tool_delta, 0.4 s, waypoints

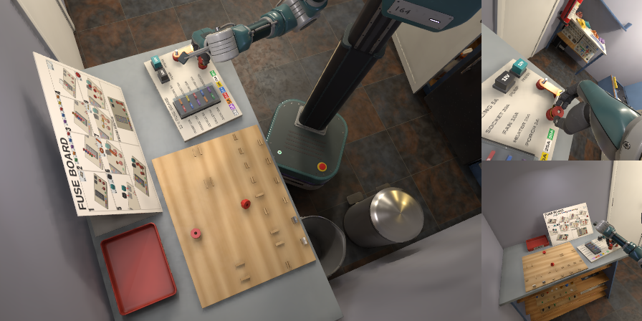R -36 981 653, 0 100 2, -42 -1 91, 20, tips 14 29 124, 23 64 125, 6 65 125, -10 43 56, -22 42 51. Base. Camera 1045, 8 95 31, 100 -8 0

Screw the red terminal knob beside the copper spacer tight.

R500500500500500505504t499498500i500502500m500503500r500500500l501499500 B500500500
